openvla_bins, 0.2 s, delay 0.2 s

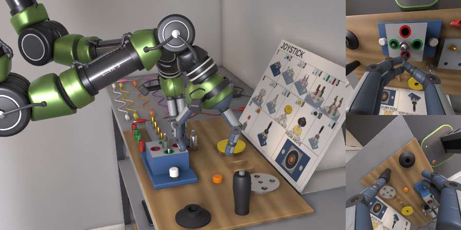R 68 62 959, -2 92 39, -96 -13 26, 76, tips 0 -47 146, 12 46 147, -12 46 147. L 14 33 1201, 14 96 24, -12 -23 97, 0, tips 0 7 145, 12 -10 147, -12 -4 145. Base. Camera 601, -6 -93 -37

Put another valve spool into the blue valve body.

128 128 128 128 128 128 156 128 128 128 128 128 128 128 128 128 128 131 129 128 128 128 1 128 128 128 128 128 128 128 128 128 128 128 128
